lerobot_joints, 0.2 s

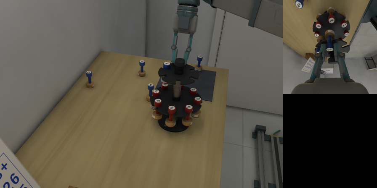R joints 32 93 107 107 22 -106 62, 622 -259 216, 0 42 -91, -100 1 0, 21. Torso joints 715. Base. Camera 526 562 664, 21 -79 -58, -96 -27 1
{"j1.pos": 31.9, "j2.pos": 93.4, "j3.pos": 106.7, "j4.pos": 106.8, "j5.pos": 22.0, "j6.pos": -105.9, "j7.pos": 62.4, "grip.pos": 22, "t1.pos": 715.0, "forward.pos": 0.0, "left.pos": 0.0, "turn_left.pos": 0.0}

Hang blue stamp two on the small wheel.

{"j1.pos": 30.9, "j2.pos": 93.2, "j3.pos": 112.0, "j4.pos": 112.0, "j5.pos": 22.2, "j6.pos": -105.2, "j7.pos": 63.3, "grip.pos": 12, "t1.pos": 715.0, "forward.pos": 0.0, "left.pos": 0.0, "turn_left.pos": 0.0}
